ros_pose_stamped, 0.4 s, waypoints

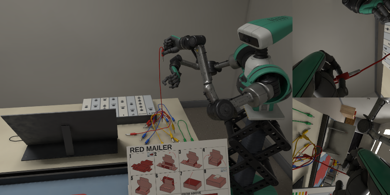R 544 31 254, 63 64 -44, -71 71 1, 18, tips 17 24 107, 17 70 108, 6 44 75, -10 40 66, -21 39 60. L 572 151 503, 90 0 -44, -1 100 -1, 2, tips 18 -34 106, 18 -56 108, 6 -45 62, -11 -43 56, -22 -42 51. Base. Camera 472 1403 924, 12 -87 -48, -99 -14 0
right_pose: {position: {x: 0.5438, y: 0.0306, z: 0.2540}, orientation: {x: -0.323, y: 0.784, z: 0.208, w: 0.487}}
right_gripper: {position: 0.0180}
right_thumb: {thumb_x: 0.0166, thumb_y: 0.0239, thumb_z: 0.1069}
right_index: {index_x: 0.0170, index_y: 0.0704, index_z: 0.1078}
right_middle: {middle_x: 0.0063, middle_y: 0.0435, middle_z: 0.0747}
right_ring: {ring_x: -0.0097, ring_y: 0.0402, ring_z: 0.0656}
right_little: {little_x: -0.0212, little_y: 0.0393, little_z: 0.0599}
left_pose: {position: {x: 0.5722, y: 0.1512, z: 0.5032}, orientation: {x: -0.005, y: 0.848, z: -0.001, w: 0.531}}
left_gripper: {position: 0.0016}
left_thumb: {thumb_x: 0.0175, thumb_y: -0.0342, thumb_z: 0.1065}
left_index: {index_x: 0.0185, index_y: -0.0563, index_z: 0.1082}
left_middle: {middle_x: 0.0063, middle_y: -0.0452, middle_z: 0.0623}
left_ring: {ring_x: -0.0106, ring_y: -0.0428, ring_z: 0.0558}
left_little: {little_x: -0.0223, little_y: -0.0415, little_z: 0.0507}
base: {forward: 0.0000, left: 0.0000, turn_left: 0.000}

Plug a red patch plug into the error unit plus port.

right_pose: {position: {x: 0.5438, y: 0.0304, z: 0.2546}, orientation: {x: -0.322, y: 0.785, z: 0.208, w: 0.486}}
right_gripper: {position: 0.0178}
right_thumb: {thumb_x: 0.0165, thumb_y: 0.0238, thumb_z: 0.1068}
right_index: {index_x: 0.0162, index_y: 0.0700, index_z: 0.1077}
right_middle: {middle_x: 0.0070, middle_y: 0.0436, middle_z: 0.0744}
right_ring: {ring_x: -0.0097, ring_y: 0.0403, ring_z: 0.0654}
right_little: {little_x: -0.0211, little_y: 0.0393, little_z: 0.0601}
left_pose: {position: {x: 0.5685, y: 0.1628, z: 0.4932}, orientation: {x: -0.005, y: 0.848, z: -0.001, w: 0.530}}
left_gripper: {position: 0.0000}
left_thumb: {thumb_x: 0.0195, thumb_y: -0.0521, thumb_z: 0.0963}
left_index: {index_x: 0.0219, index_y: -0.0402, index_z: 0.0976}
left_middle: {middle_x: 0.0063, middle_y: -0.0443, middle_z: 0.0629}
left_ring: {ring_x: -0.0108, ring_y: -0.0430, ring_z: 0.0556}
left_little: {little_x: -0.0218, little_y: -0.0416, little_z: 0.0510}
base: {forward: 0.0001, left: 0.0003, turn_left: 0.000}
